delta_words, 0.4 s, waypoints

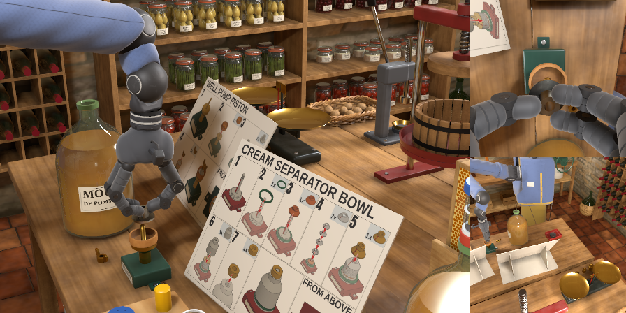R -192 589 1153, -9 99 -4, -92 -10 -38, 9, tips 0 -18 159, 15 13 160, -15 14 160. Base. Camera 729, -1 38 92, 100 2 0

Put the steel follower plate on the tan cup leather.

R left 1 down 4 near 6 tipaway 0 close 9t500506497i500495497m500493497 B500500500
